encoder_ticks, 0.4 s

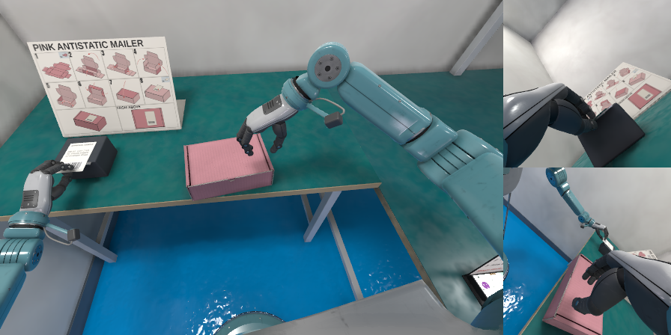R joints 61 39 -45 104 83 -79 -30, 479 -130 174, 4 2 -100, 18 98 2, 40, tips 15 20 124, 21 74 125, 4 74 125. L joints 16 35 -11 74 12 22 24, 616 381 77, 87 -13 -47, -46 7 -88, 1, tips 15 -39 125, 22 -56 125, 4 -56 126. Torso joints 298. Base. Head -14 52. Camera 145 -19 546, 60 -15 -78, -25 -97 0
2742,2496,1534,3235,2998,1144,1712,40,15,20,124,21,74,125,4,74,125,2228,2444,1926,2889,2183,2299,2325,1,15,-39,125,22,-56,125,4,-56,126,298,0,0,2048,1884,2636

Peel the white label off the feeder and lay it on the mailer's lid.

2742,2496,1534,3234,2998,1144,1712,39,15,19,124,21,74,125,4,74,125,2230,2445,1925,2891,2183,2296,2326,0,17,-54,119,20,-42,121,4,-48,123,298,0,0,2048,1885,2635
